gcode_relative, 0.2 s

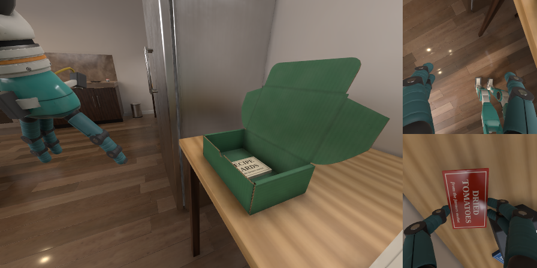R 244 -698 81, -3 0 -100, -16 99 0, 64, tips 0 -44 145, 12 37 146, -12 37 146. L 402 266 129, 23 0 -97, 1 -100 0, 126, tips 0 75 145, 12 -74 146, -12 -74 146. Base. Head 8 23. Camera 200 13 271, 91 13 -39, 14 -99 0

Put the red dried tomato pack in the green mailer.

T1 G91 G1 X44.1 Y-1.7 Z35.7 A0.1 B-0.1 C4.5 S48.9
